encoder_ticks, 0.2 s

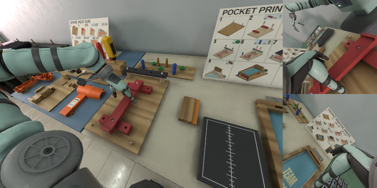R joints 107 91 -62 106 124 -89 51, 540 -272 1085, 0 0 -100, 94 34 0, 81, tips 13 -10 103, 18 89 104, 3 90 105. L joints 72 121 -63 127 162 -65 -54, 369 322 925, 1 0 -100, -17 98 0, 60, tips 13 10 103, 13 -89 104, 5 -37 63. Torso joints 144. Base. Head 36 35. Camera 200 52 1253, 49 49 -72, 57 -81 -15
3271,3081,1346,3254,3460,1040,2626,81,13,-10,103,18,89,104,3,90,105,2864,3430,1326,3492,3893,1311,1438,60,13,10,103,13,-89,104,5,-37,63,144,0,0,2048,2460,2442

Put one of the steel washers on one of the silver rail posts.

3270,3081,1346,3253,3460,1040,2626,81,13,-10,103,18,89,104,3,90,105,2867,3427,1337,3487,3895,1303,1455,60,13,10,103,13,-89,104,5,-36,63,144,0,0,2048,2460,2442
